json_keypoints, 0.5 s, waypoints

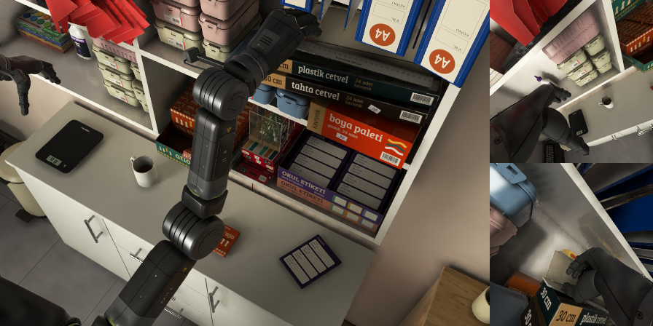R 626 -372 889, 81 -26 -53, 51 -16 85, 16, tips 15 32 124, 21 63 126, 4 63 125, -12 64 121, -28 66 109. L 475 223 608, 0 0 -100, -100 0 0, 96, tips 15 12 123, 21 -106 124, 4 -106 125, -13 -107 122, -28 -104 102. Camera -74 -583 1470, 54 24 -81, 42 -91 0
{"right": {"points": [529.5, -341.4, 952.7, 616.9, -369.3, 873.2, 635.4, -375.2, 904.0], "thumb": [15.5, 31.9, 124.1], "index": [20.7, 63.4, 125.9], "middle": [3.8, 63.2, 125.3], "ring": [-12.5, 63.6, 121.4], "little": [-28.0, 65.6, 109.3]}, "left": {"points": [474.9, 223.7, 727.7, 416.7, 223.4, 607.8, 532.7, 223.5, 607.6], "thumb": [15.0, 12.0, 123.1], "index": [21.1, -105.6, 124.2], "middle": [4.0, -106.2, 125.3], "ring": [-12.5, -106.9, 121.5], "little": [-28.1, -104.4, 102.2]}}

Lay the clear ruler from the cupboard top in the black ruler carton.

{"right": {"points": [533.0, -366.9, 950.2, 619.5, -394.6, 869.2, 639.9, -401.1, 903.1], "thumb": [15.0, 28.9, 124.8], "index": [20.6, 63.3, 125.9], "middle": [3.8, 63.1, 125.4], "ring": [-12.5, 62.9, 121.4], "little": [-27.9, 65.1, 109.3]}, "left": {"points": [475.3, 223.3, 727.6, 417.1, 223.0, 607.7, 533.1, 223.1, 607.5]}}
